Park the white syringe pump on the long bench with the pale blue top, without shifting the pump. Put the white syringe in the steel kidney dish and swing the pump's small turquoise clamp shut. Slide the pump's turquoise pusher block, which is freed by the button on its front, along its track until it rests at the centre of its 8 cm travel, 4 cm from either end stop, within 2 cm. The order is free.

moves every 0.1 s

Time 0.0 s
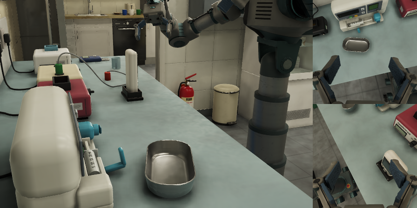C519 R497527519495568427403513519096e527537618 L535500413437577488495512599096e638475384

R501499501 L501498501
L501498501 B499505500
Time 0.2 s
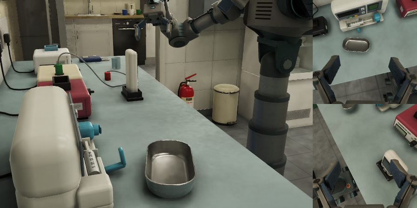C519 R497527519495568427403513519096e527537618 L535500413437577488495512599096e638475384

B498516500
B496531500
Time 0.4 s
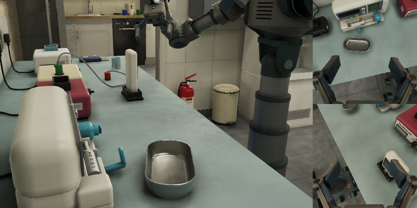C519 R498527518495567426403513519096e527537616 L536499412437577487495513599096e639475382

B493545500
R504497489 B492554500
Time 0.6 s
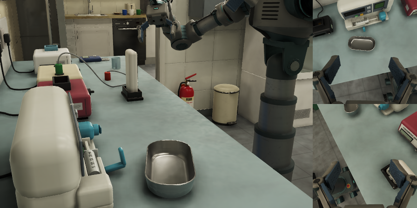C519 R502527508495567426403513519096e530537606 L539499402437577487495513599096e643475373

B492557500
B492553500
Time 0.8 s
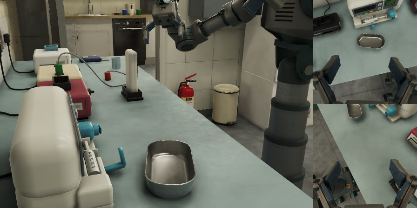C519 R507527492495568427403512519096e533537593 L544500385437577488494511599096e648474361

B493545500
B495532500
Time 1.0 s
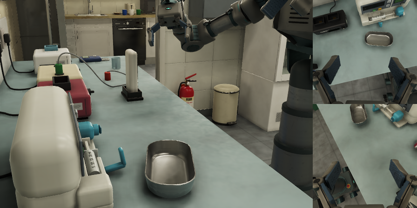C519 R510527481494569427403512519096e537537584 L548501374437577488495511599096e651475350

B497517501
hold
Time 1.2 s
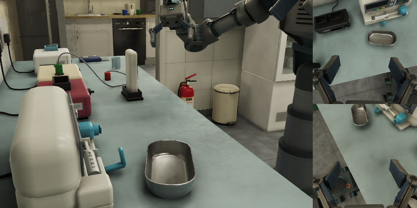C519 R511527478495568427403512519096e540537581 L549501371437577488495511599096e650475345

hold
hold
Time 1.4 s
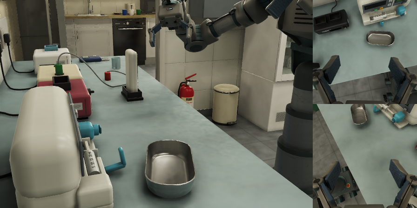C519 R510527482495568427403513519096e541537582 L548500376437577488495512599096e649476345

hold
hold
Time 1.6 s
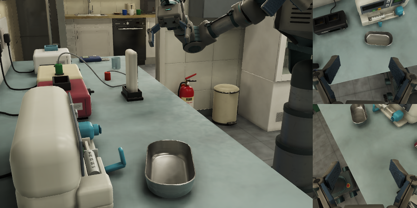C519 R510527484495567426403513519096e540537582 L548500378437577487495513599096e650476346

hold
hold
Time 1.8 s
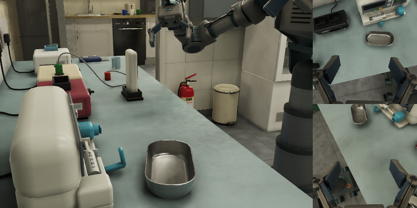C519 R510527481495568427403513518096e539537580 L548500375437577487495512599096e651475346

hold
hold
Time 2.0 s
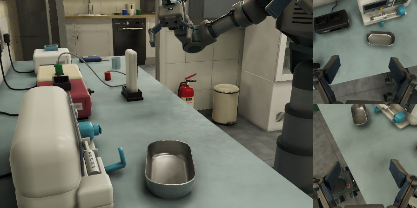C519 R510527480495568427403513519096e539537580 L548500374437577488495512599096e652475346

hold
L495502506500499501500 B500500500
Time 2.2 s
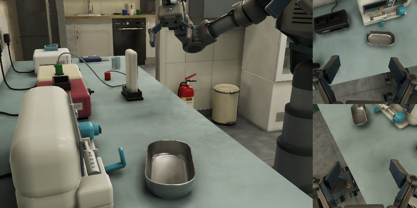C519 R510527481495568427403513519096e539537580 L548500374437577487494512599096e652475346

L488507507
L478516509501498502500
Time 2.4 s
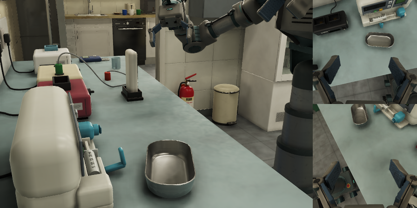C519 R510527481495568427403513519096e539537580 L545503376437576487494512599096e647477344

L469522512501496504500
L463526514502495505500e427576485
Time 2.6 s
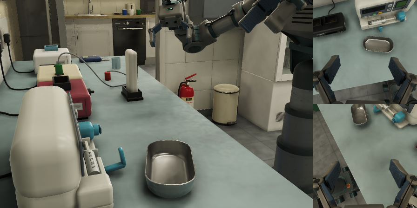C519 R510527481495568427403513519096e539537580 L537509379435575486491510599096e635487340

L462527515502495505500e430573498
L462526517501495504500e438557507
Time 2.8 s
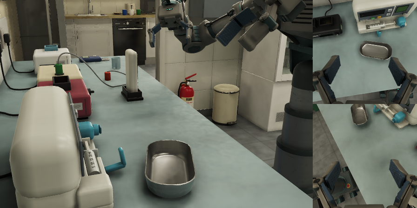C519 R510527480495568427403513519096e539537580 L528515382433573485487508599096e621503339

L463526518500495504460
R502498502 L463527518500496505460
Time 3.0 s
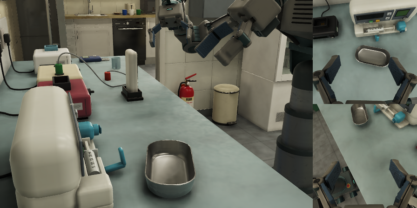C519 R510527481495568427403513519096e539537580 L519521385432571483483508598091e609513341

L463528518501496505460
L463528517501496504460
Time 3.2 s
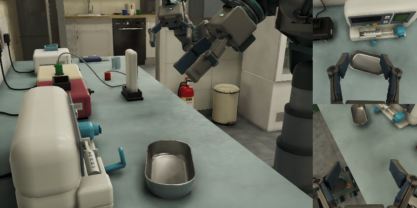C519 R510527481495568427403513519096e539537580 L511528389430569482480506598054e601521345

L463528516500496504460
L463530516500496505474
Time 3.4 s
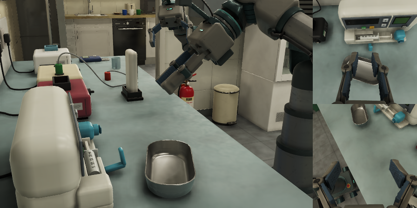C519 R510527481495568427403513519096e539537580 L502535392429567480477505597020e594528350

L464531515501496505500
L465531515501497504500
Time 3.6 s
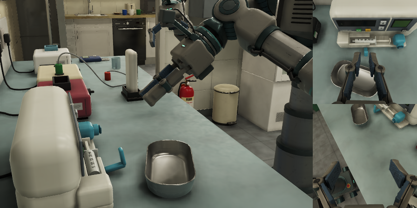C519 R510527481495568427403513519096e539537580 L494542395427565478474503596018e589533355

L466531515501497504500
L467531514500497504500
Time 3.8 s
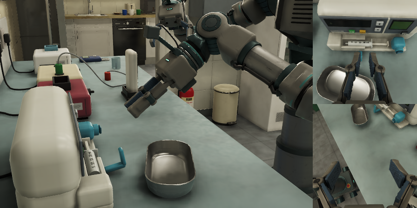C519 R510527481495568427403513519096e539537580 L487549398426563477471502596018e585538360

L469528514500497504500e480502514
L477520511500498504500e481484502
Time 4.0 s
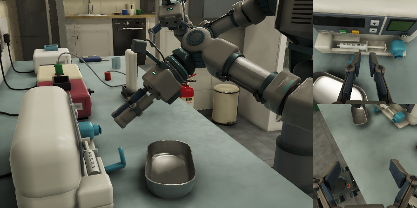C519 R510527481495568427403513519096e539537580 L480555401425561475469501595018e581540364

L486512506e486481497
L494505502500500501500e492488498
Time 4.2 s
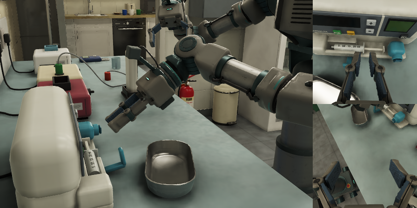C519 R510527481495568427403513519096e539537580 L477558402425561474468501595018e577536363

hold
hold
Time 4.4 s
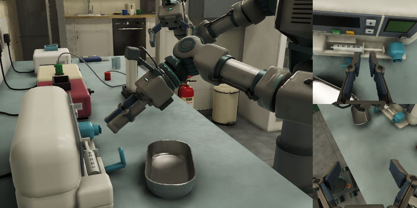C519 R510527481495568427403513519096e539537580 L477558402425560474468501595018e577535363

hold
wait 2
L502497500
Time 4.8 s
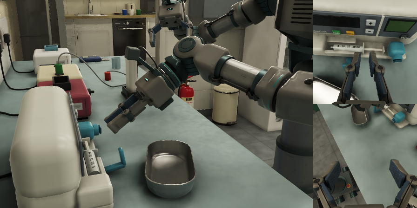C519 R510527481495568427403513519096e539537580 L477558402424560475469501595018e577535363

hold
hold
L501498500
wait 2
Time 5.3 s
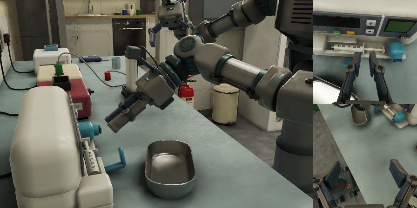C519 R510527481495568427403513519096e539537580 L478558402424560475469501595018e577534363

L498504498
L494510497e498497500
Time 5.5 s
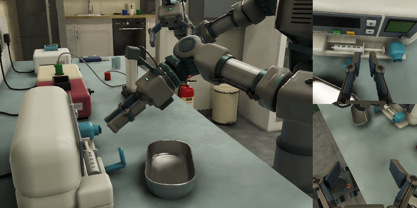C519 R510527481495568427403513519096e539537580 L477558402424560475469501595018e577535363

L491517495500501500500e495492499
L488519494499502500500e494490498
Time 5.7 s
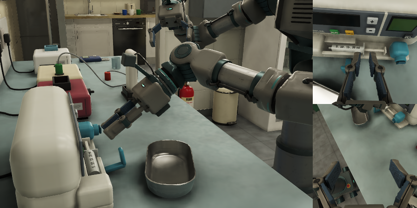C519 R510527481495568427403513519096e539537580 L475562401424560475469501595018e576533363

L489517495e493493500
L491511496e494496502
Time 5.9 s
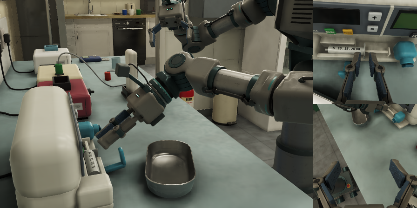C519 R510527481495568427403513519096e539537580 L472567399424560475470501595018e575531363

L493507497e495498503
L494504498
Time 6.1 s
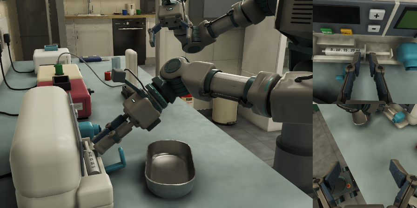C519 R510527481495568427403513519096e539537580 L470569398424560475470501595018e574531363

L497502499
hold
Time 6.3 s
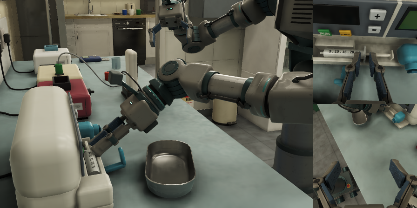C519 R510527481495568427403513519096e539537580 L469570398424560475470501595018e573531363

hold
L501498501500500500482
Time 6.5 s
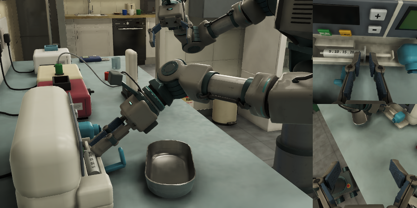C519 R510527481495568427403513519096e539537580 L469570398424560475470501595018e573531363

hold
hold
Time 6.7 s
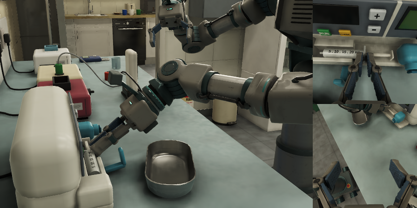C519 R510527481495568427403513519096e539537580 L469570398424561475470501595004e573531364

hold
hold
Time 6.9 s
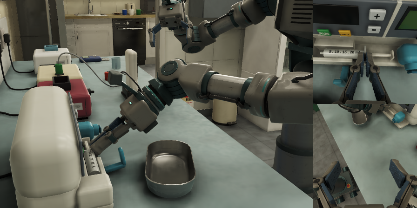C519 R510527481495568427403513519096e539537580 L469570398424561475470501595003e573531364

hold
L501492500
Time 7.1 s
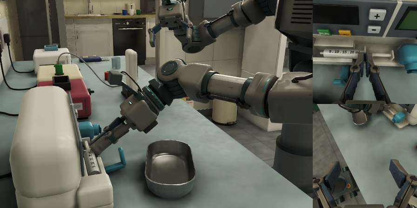C519 R510527481495568427403513519096e539537580 L469570398424561475470501595003e573531364

L502485500
L505477501
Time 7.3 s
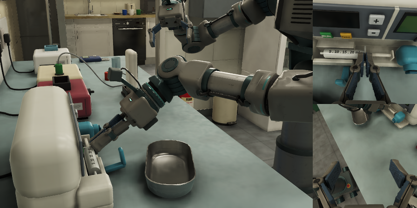C519 R510527481495568427403513519096e539537580 L469567398424561475470501595003e573530363

L510472502500501500500
L520470501500503500500
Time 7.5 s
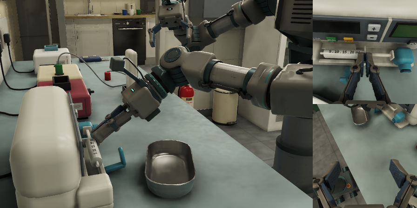C519 R510527481495568427403513519096e539537580 L471561398424561476471501596003e574528361

L531473499500505500500e518484480
L541483496500509499500
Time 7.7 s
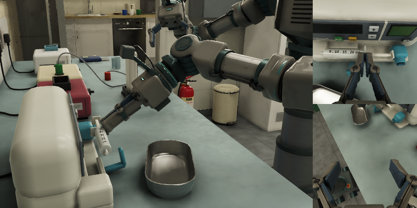C519 R510527481495568427403513518096e539537580 L477556398423561479474501597003e578524357

L547495493501512498500
L550501491501513498500
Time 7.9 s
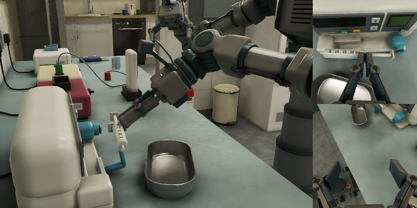C519 R510527481495568427403513518096e539537580 L487554397423562486482501598003e587521350

L550502491501513498500
L547508492501512498500
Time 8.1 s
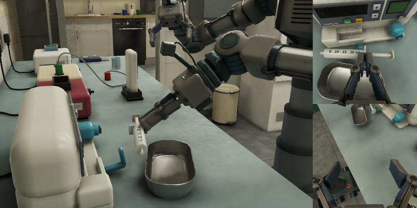C519 R510527481495568427403513519096e539537580 L498555395423563493492500600003e599518345

L542514494500510499500
L530515496500506499500
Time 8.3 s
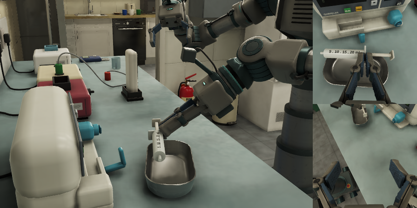C519 R511527481495568427403513519096e539537580 L507558393423563500500500600003e608514342

L517512498500503499500
L507506500
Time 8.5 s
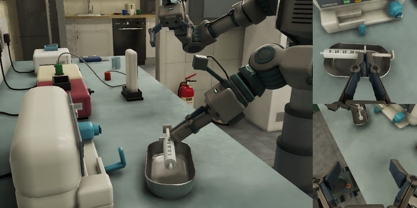C519 R511527481495568427403513519096e539537580 L511561393423564502502500600003e612513341

hold
hold
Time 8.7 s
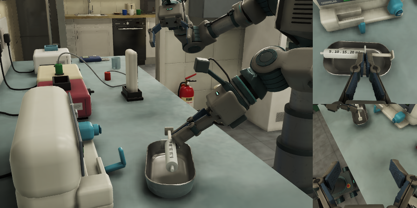C519 R510527481495568427403513519096e539537580 L512562392423564502502500600003e613513341

hold
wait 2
L500499502
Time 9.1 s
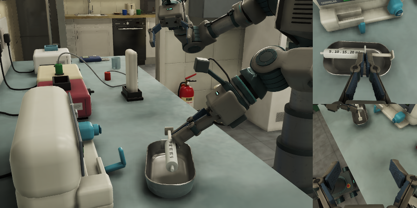C519 R510527481495568427403513519096e539537580 L512562393423564502502500600003e613513341

hold
hold
hold
